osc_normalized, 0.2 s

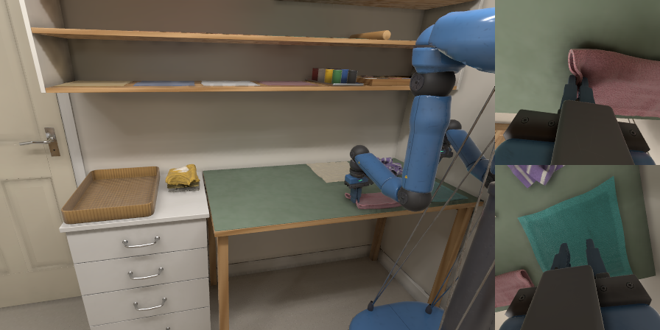R 444 -251 117, 27 0 -96, -17 -98 -5, 31. L 355 204 18, 0 -8 -100, -1 -100 8, 8. Base. Camera -653 939 620, 91 -20 -36, -21 -98 2

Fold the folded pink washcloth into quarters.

[0.000, 0.000, 0.000, 0.000, 0.000, 0.000, 0.35, -0.001, -0.002, 0.000, 0.000, 0.000, 0.000, 0.84, 0.000, 0.000, 0.000]
